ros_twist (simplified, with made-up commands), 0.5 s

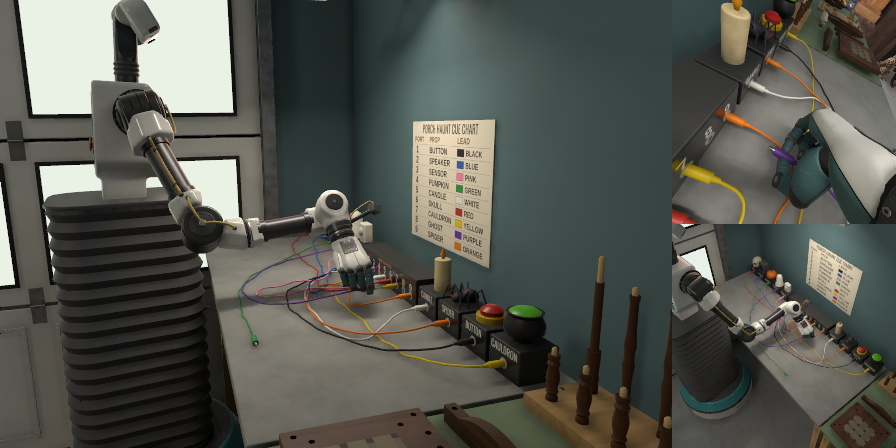R 455 -542 31, 23 0 -97, -19 -98 -4, 1, tips 17 35 106, 19 57 108, 6 45 62, -10 43 56, -22 42 51. Base. Camera -91 -1546 419, 42 89 -19, 90 -43 -2

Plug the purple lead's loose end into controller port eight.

twist: {linear: {x: 0.029, y: 0.005, z: -0.023}, angular: {x: 0.00, y: -0.01, z: 0.03}}
gripper: {position: 0.000}
thumb: {thumb_x: 0.000, thumb_y: 0.000, thumb_z: 0.000}
index: {index_x: 0.000, index_y: 0.000, index_z: 0.000}
middle: {middle_x: 0.000, middle_y: 0.000, middle_z: 0.000}
ring: {ring_x: 0.000, ring_y: 0.000, ring_z: 0.000}
little: {little_x: 0.000, little_y: 0.000, little_z: 0.000}
cmd_vel: {linear: {x: 0.000, y: 0.000}, angular: {z: 0.000}}
